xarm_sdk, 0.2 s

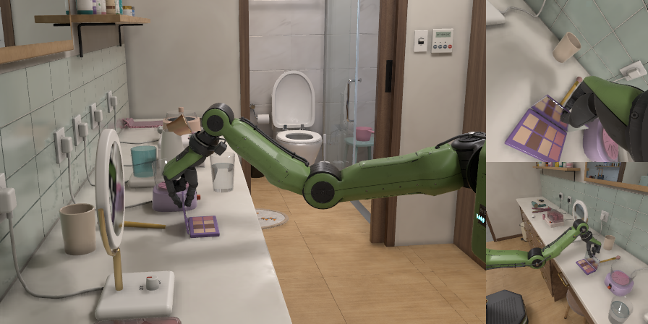R 718 -313 72, -9 -20 -97, 100 -1 -9, 0, tips 15 39 124, 17 56 126, 6 44 65, -10 41 58. Camera 676 952 482, -8 -97 -24, -100 8 -2
arm.set_servo_cartesian([718.1, -312.6, 71.5, -174.7, 11.8, 90.6])
arm.set_gripper_position(0)
arm.move_thumb(15.2, 39.2, 124.2)
arm.move_index(16.7, 55.9, 125.8)
arm.move_middle(6.4, 43.8, 65.1)
arm.move_ring(-9.9, 41.4, 57.6)

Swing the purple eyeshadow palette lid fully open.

arm.set_servo_cartesian([727.5, -311.8, 69.6, -174.3, 11.0, 90.7])
arm.set_gripper_position(4)
arm.move_thumb(15.2, 36.6, 124.2)
arm.move_index(16.8, 58.4, 125.7)
arm.move_middle(6.4, 43.9, 66.1)
arm.move_ring(-9.9, 41.3, 58.3)
